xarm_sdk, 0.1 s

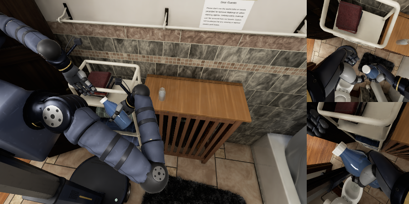R 205 -267 139, -66 56 -50, 71 23 -67, 27, tips 18 21 121, 25 66 122, 5 61 123, -11 69 120, -26 86 109. L 276 -181 257, -32 -70 -64, -50 -45 74, 56, tips 16 -12 124, 21 -82 125, 4 -83 125, -13 -83 122, -28 -85 109. Camera -136 -538 766, 60 12 -79, 17 -99 -2
right.set_servo_cartesian([204.5, -266.6, 138.6, -126.9, -33.3, 72.0])
right.set_gripper_position(243)
right.move_thumb(18.0, 21.1, 120.9)
right.move_index(25.0, 65.8, 122.2)
right.move_middle(5.4, 61.2, 123.2)
right.move_ring(-11.2, 69.1, 120.5)
right.move_little(-25.8, 85.7, 109.2)
left.set_servo_cartesian([276.1, -180.6, 256.7, 131.1, -11.7, -34.8])
left.set_gripper_position(495)
left.move_thumb(15.6, -11.5, 124.1)
left.move_index(21.1, -82.1, 124.9)
left.move_middle(3.9, -82.7, 124.9)
left.move_ring(-12.7, -82.9, 121.9)
left.move_little(-27.6, -84.9, 109.4)

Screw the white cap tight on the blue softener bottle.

right.set_servo_cartesian([204.6, -267.0, 138.8, -127.0, -33.2, 72.1])
right.set_gripper_position(109)
right.move_thumb(25.1, 68.0, 101.9)
right.move_index(19.5, 37.8, 112.4)
right.move_middle(5.3, 57.7, 121.5)
right.move_ring(-11.2, 62.4, 117.9)
right.move_little(-26.1, 81.8, 110.1)
left.set_servo_cartesian([275.8, -181.4, 256.4, 131.1, -11.6, -34.8])
left.move_thumb(15.8, -11.5, 124.0)
left.move_index(21.2, -81.9, 124.8)
left.move_middle(3.8, -82.7, 124.9)
left.move_ring(-12.7, -83.1, 121.9)
left.move_little(-27.5, -84.9, 109.4)
